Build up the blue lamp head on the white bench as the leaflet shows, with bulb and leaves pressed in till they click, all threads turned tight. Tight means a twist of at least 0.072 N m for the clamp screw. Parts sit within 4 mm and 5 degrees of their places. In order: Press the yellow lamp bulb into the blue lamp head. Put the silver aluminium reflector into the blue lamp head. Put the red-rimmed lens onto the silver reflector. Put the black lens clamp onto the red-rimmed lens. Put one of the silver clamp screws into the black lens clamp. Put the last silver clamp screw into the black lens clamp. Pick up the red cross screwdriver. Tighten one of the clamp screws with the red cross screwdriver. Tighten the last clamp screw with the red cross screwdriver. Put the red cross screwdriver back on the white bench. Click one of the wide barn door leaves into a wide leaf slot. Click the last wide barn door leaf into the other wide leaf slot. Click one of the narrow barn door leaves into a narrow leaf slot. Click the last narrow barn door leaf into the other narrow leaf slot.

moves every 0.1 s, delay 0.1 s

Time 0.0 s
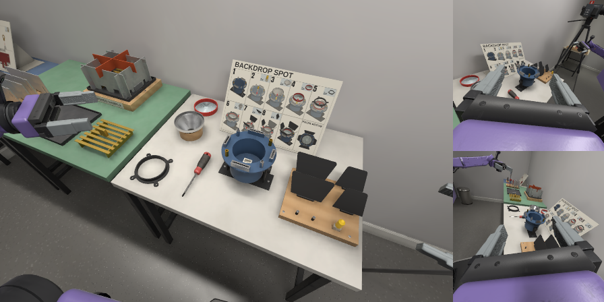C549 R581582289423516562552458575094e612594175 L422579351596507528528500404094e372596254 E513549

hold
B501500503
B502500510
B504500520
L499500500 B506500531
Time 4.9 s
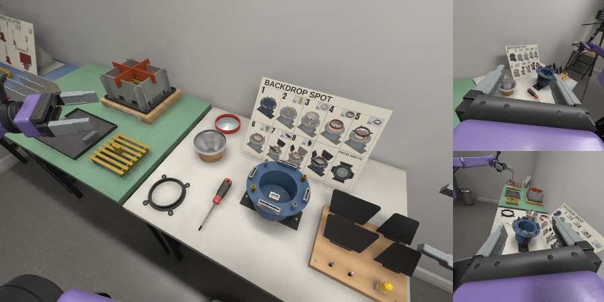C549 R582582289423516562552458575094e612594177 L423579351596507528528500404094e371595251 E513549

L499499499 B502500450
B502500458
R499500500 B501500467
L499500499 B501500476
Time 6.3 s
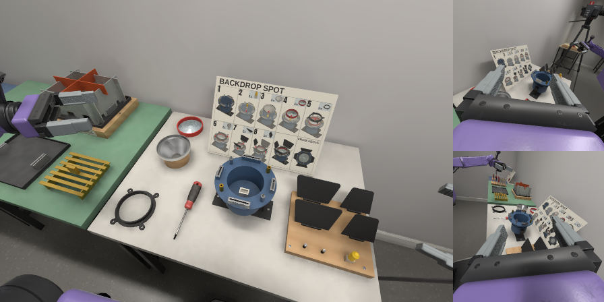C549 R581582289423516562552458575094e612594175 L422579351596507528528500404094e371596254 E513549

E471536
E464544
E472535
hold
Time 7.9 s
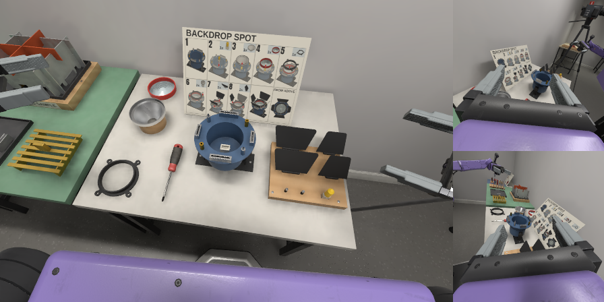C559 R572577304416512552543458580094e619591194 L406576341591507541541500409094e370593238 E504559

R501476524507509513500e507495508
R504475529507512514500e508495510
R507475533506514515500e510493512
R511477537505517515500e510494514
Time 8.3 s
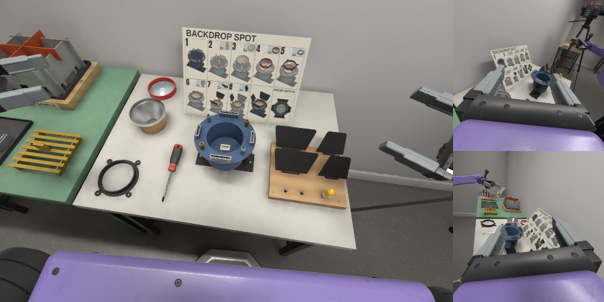C559 R572570312420497559555459573094e622589197 L406576341591507541541500409094e370593238 E504559

R516482541502520515500e511492515
R520489544499523514500e511491516
R524499546495525512500e511491520
R526511547491526510500e512491520
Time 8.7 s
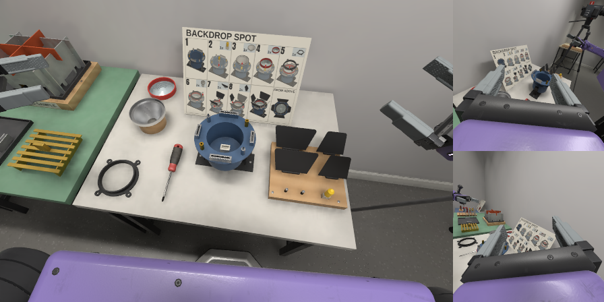C559 R576563325435483574575468558094e626586202 L406576341591507541541500409094e370593238 E504559

R527525546486527507500
R527540542480528504500e511490523
R524554536475527501500e511491523
R521566527469525497500e510490526
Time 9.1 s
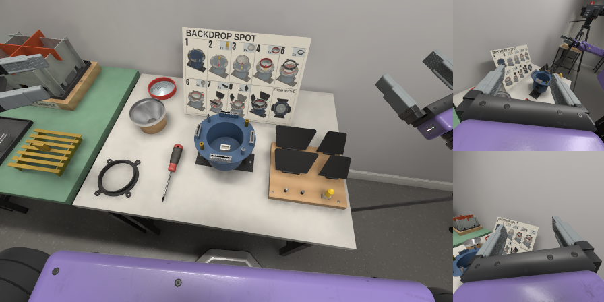C559 R584569340461488591591482537094e630583210 L406576341591507541541500409094e370593238 E504559

R516577516464521495500e510489525
R512576506461519496500e509489529
R508567497460517501500
R503554489461517505500
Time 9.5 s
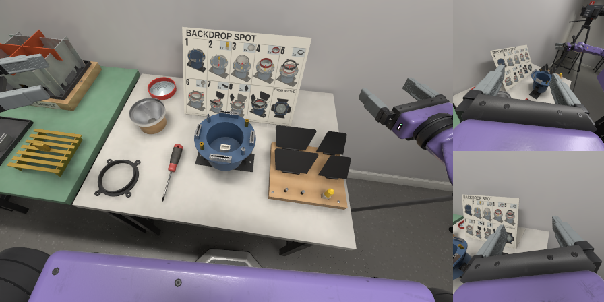C559 R591591347486524596598488518094e633580218 L406576341591507541541500409094e370593238 E504559

R498544482461516507500
R492539474461515507500
R487534467461513506500
R483529461462510505500
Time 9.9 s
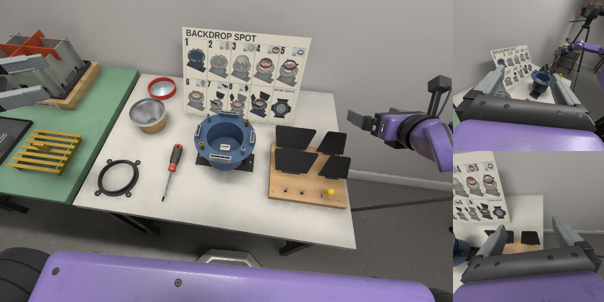C559 R591608343499563578600498502094e635576228 L406576341591507541541500409094e370593238 E504559

R480523457464508504500
R479517454465506504500
R478512454468505503500
R479506456470504503500
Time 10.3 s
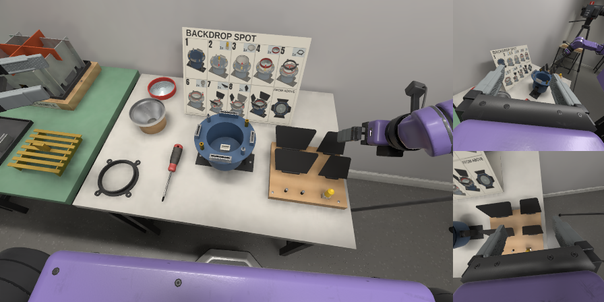C559 R585617329502589546600502492094e635573238 L406576341591507541541500409094e370593238 E504559

R481502459473503502500
R483499463477502502500e499495519
R486497469480502501500e499497516
R489497475484501501500e498498513
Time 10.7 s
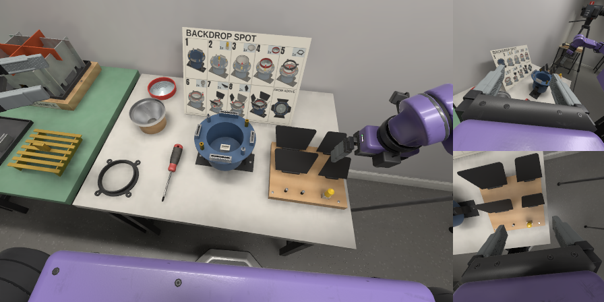C559 R579618315501599516599501488094e635570244 L406576341591507541541500409094e370593238 E504559

R492497482489501501500e499499509
R495498489493500501500
hold
hold
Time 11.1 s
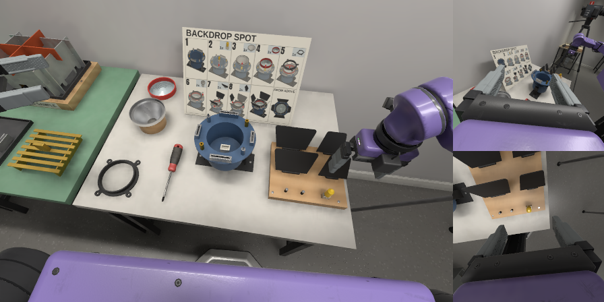C559 R576617308500600501599500486094e634570248 L406576341591507541541500409094e370593238 E504559

hold
hold
L500499500
L501496502501499499500
L502491505502498498500
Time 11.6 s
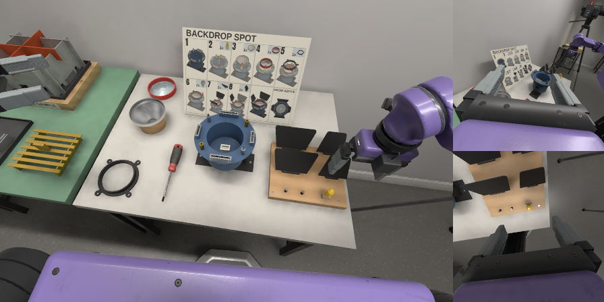C559 R575617308500600500599500487094e634570248 L406576341591507541541500409094e370593238 E504559

L504484510503497496500e498494503
L506477516505495494500e497489504
L507471521506493492500e496486506
L508466526507490491500e496484507
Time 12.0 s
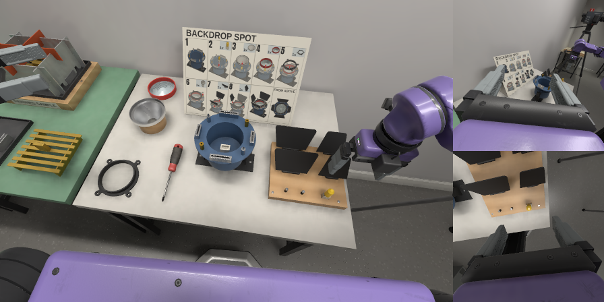C559 R575617308500600500599500487094e634570248 L408570344589501545545502411094e369591239 E504559

L508462530507488490500e496483509
L509460535506486489500e496481512
L509460539506484489500e497481514
L509463544505482489500e497478517
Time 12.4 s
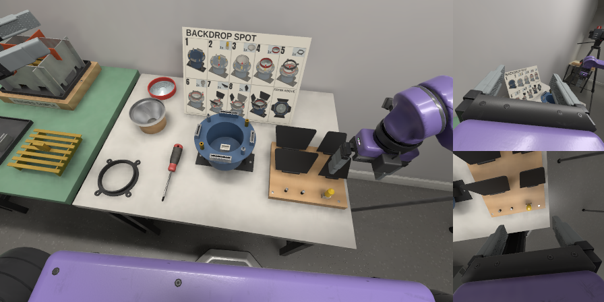C559 R575617308500600500599500487094e634570248 L410558354582488555556503417094e368585242 E504559

L509468547503480489500e499479520
L510476550500478490500e499479521
L511484551496476492500e500480523
L511496552493475494500
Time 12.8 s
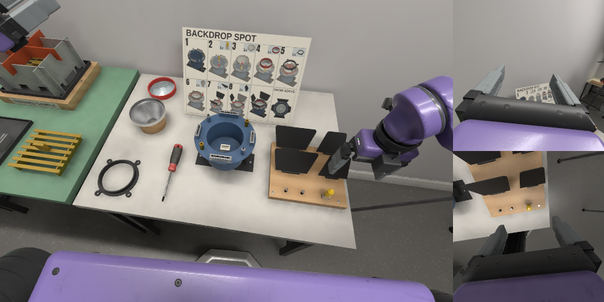C559 R575617308500600500599500487094e634570248 L413548370566477571573498431094e367578248 E504559

L513509550489474496500
L515522547485475499500
L517536541480476501500e506485531
L520547533477478504500e508489532
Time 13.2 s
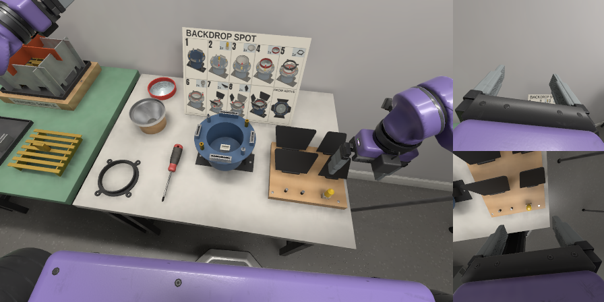C559 R575617308500600500599500487094e634570248 L417550386543485589588487455094e368571257 E504559

L523558524474481506500e510492532
L526565515471484508500e511493532
L528569505470487510500e512494531
L529570495469490511500e512497529
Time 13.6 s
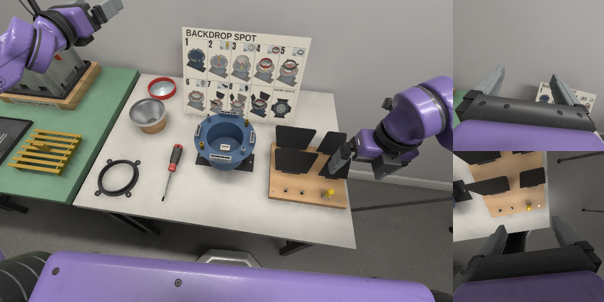C559 R575617308500600500599500487094e634570248 L425569395523514596596484479094e371568267 E504559

L529569486469493512500e513498528
L529565479470496511500e512501525
L527559474472498511500e512502523
L524552472474499510500e511502520
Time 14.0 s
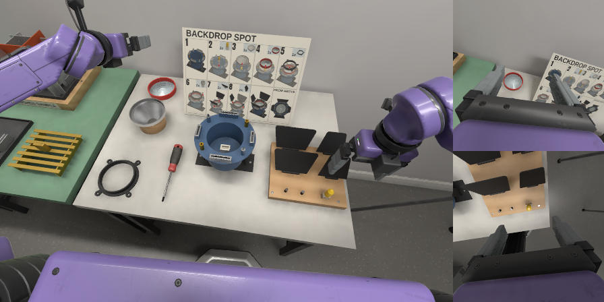C559 R575618308500600500599500487094e634570248 L434591391512548587599491491094e375567276 E504559

L521543472477500508500e510501517
L517534475481501507500e508500513
L513526479485501505500e506502510
L509517484489501504500
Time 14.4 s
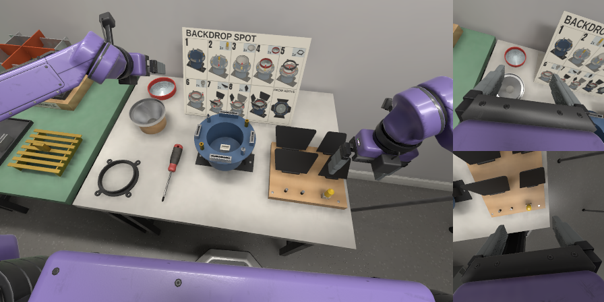C559 R575617308500600500599500487094e634570248 L441605382507569572600498492094e378568282 E504559

L505510491
hold
hold
hold
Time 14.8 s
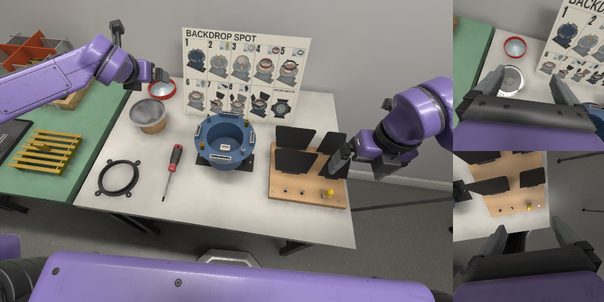C559 R575617308500600500599500487094e634570248 L443609379505574567600500492094e379568284 E504559

hold
R500509500 L500510499
R500520500500500500460 L500521499500501500460
R500534499500500500460 L500538498500501500460
R500544499500500500460 L500548499500500500460
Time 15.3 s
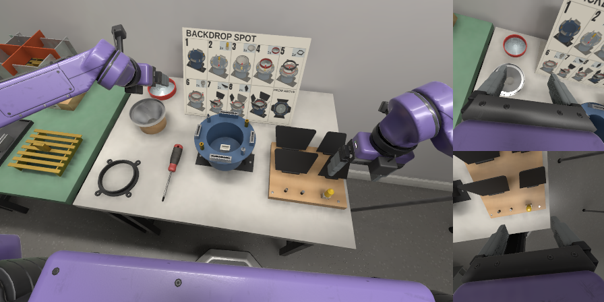C559 R575621308500600500599500487073e634570248 L443613379506574567600500492070e379569284 E504559

R500549499500500500480 L500554498500500500469
R500549500 L500554499
R500542500 L500546500
R500533499 L500537501
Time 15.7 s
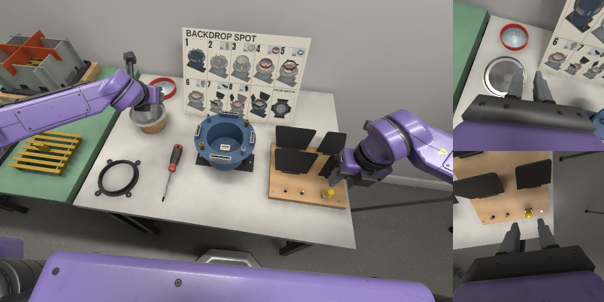C559 R575637308500600500599500487038e634573248 L443630378506574567600500491024e379573285 E504559

R500520499 L500522501
hold
hold
hold
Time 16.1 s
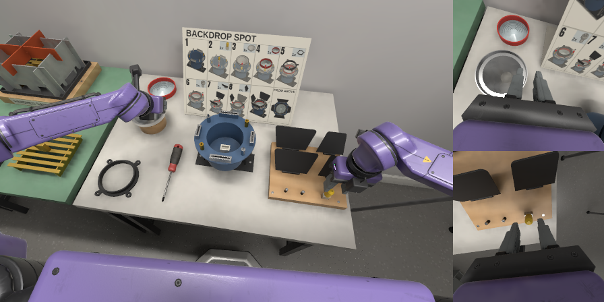C559 R575644307500600500599500487038e634574249 L443637379506574567600500491024e380576286 E504559

hold
R500508500
R500516500
R500523500
R500524501
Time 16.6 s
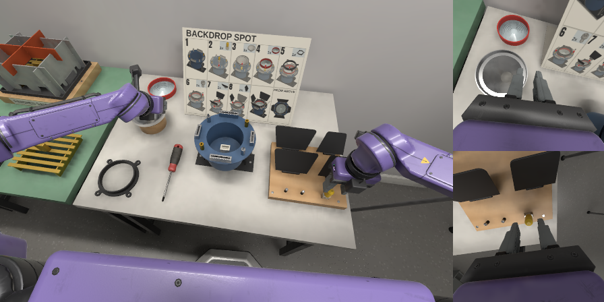C559 R575646307500600500599500487038e634575249 L443637379506574567600500491024e380576286 E504559

R500521500
R500517500
R500510500
hold
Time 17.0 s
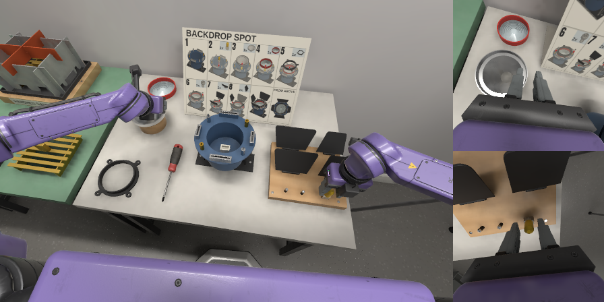C559 R575653307500600500599500487038e634576251 L443637379506574567600500491024e380576286 E504559

hold
R500500500500500500462
hold
hold
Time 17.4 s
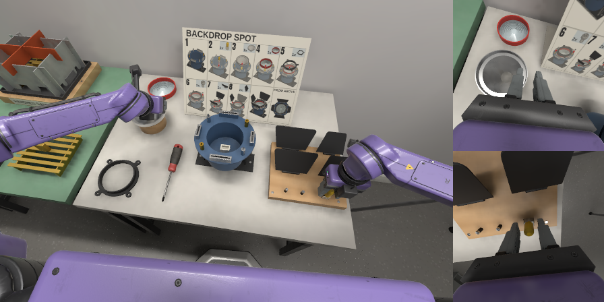C559 R575654308500600500599500487030e633576251 L443637379506574567600500491024e380576286 E504559

hold
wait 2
R499488500
R497475501
R491459504
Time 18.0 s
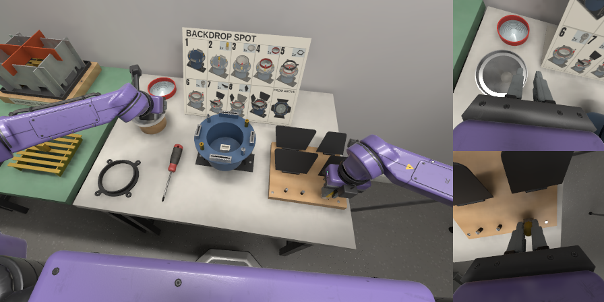C559 R575654308500600500599500487017e633576251 L443637379506574567600500491024e380576286 E504559

R483448507499500501500
R473444512498500501500e494489526
R465444516497500502500e489487537
R457449520497500502500e483485548
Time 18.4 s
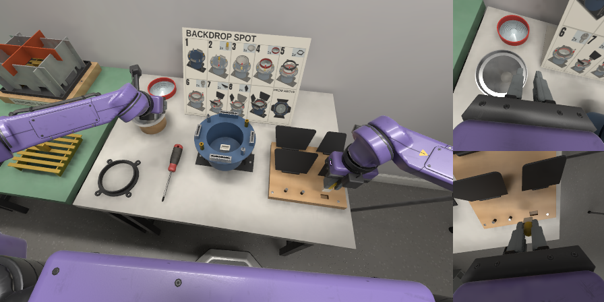C559 R571638310499600500599501487017e633573254 L443637379506574567600500491024e380576286 E504559

R452453522497500502500e478485553
R448458524e472484556
R445463525498500502500e467484555
R443467526498500502500
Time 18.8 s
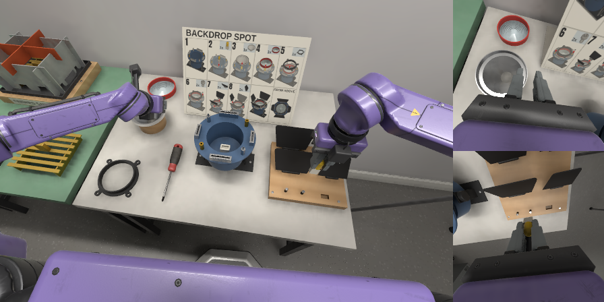C559 R556622316498600496599502486017e626568270 L443637379506574567600500491024e380576286 E504559

R441471527498500502500
R439474528498500502500
R438479529498500502500
R437484529499500503500
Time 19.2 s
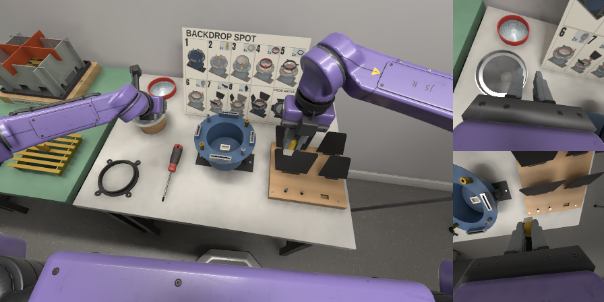C559 R537612325496600493599503486017e612562288 L443637379506574567600500491024e380576286 E504559

R437490530499500503500
R437499530499500503500
R438509530499500502500
R445526526499500502500
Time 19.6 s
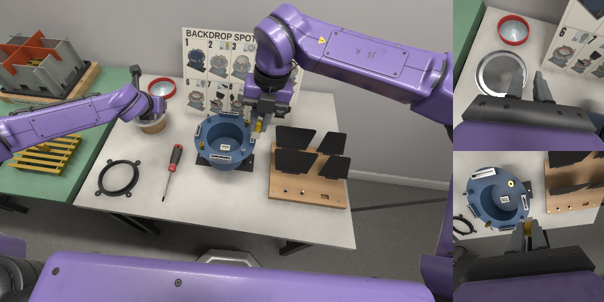C559 R516608334494599491599505486017e594560300 L443637379506574567600500491024e380576286 E504559

R455541521499500502500
R471552515
R484555509
R495551504
